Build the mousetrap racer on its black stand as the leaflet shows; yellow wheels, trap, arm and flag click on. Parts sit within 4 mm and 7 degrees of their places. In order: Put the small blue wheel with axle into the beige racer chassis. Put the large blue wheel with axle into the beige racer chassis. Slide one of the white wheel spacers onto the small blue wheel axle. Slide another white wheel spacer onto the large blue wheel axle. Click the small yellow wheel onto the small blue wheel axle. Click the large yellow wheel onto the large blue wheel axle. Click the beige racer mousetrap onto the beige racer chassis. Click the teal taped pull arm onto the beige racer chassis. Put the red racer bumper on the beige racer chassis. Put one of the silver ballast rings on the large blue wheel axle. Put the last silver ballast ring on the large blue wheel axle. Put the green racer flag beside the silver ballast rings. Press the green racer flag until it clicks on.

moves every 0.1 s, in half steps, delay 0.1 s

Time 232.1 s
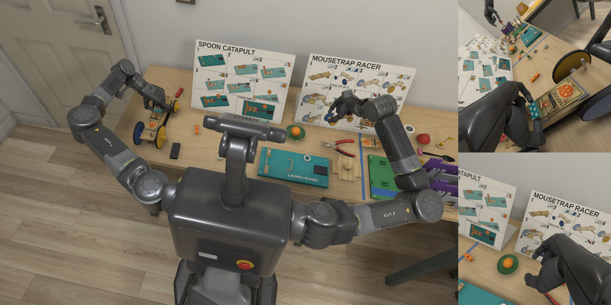C556 R599705428460591508520500598019t515523624i515571626m506543574r490541566l478540559e641695333 L429739459504600501402503521025t516480606i517425608m506456566r490459558l478458552e392682393

L500480497500498503500t500496500i500505499m500500507r500500507l501502506
L500480497498498506500i500505500
L501486496498498506500i500504500
Li500500501l500500501
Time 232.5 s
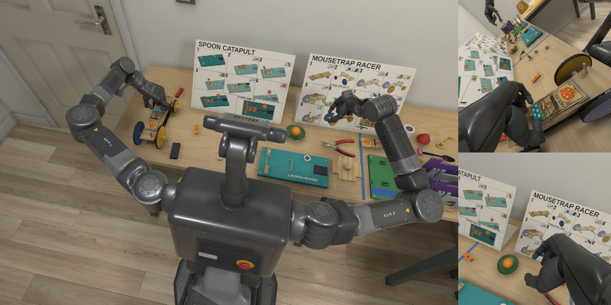C556 R599705428460591508520500598019t515523624i515571626m506543574r490541566l478540559e641695333 L429736459501600500402501520019t516477606i517430608m506456573r490460565l479461559e392681393

Li500502499
Li500501500
Lt501497500i501505500
Lt501496500
Lt501496500i501505500
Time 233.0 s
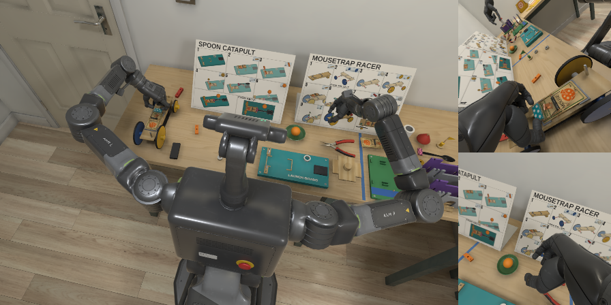C556 R599705428460591508520500598019t515523624i515571626m506543574r490541566l478540559e641695333 L430736459501600500402500519017t517476606i517432608m506456574r490460566l479461559e392680393

Lt500497500i500505500
Lt500498500i500505500
Lt500498500i500505500
Lt500497500i500505500
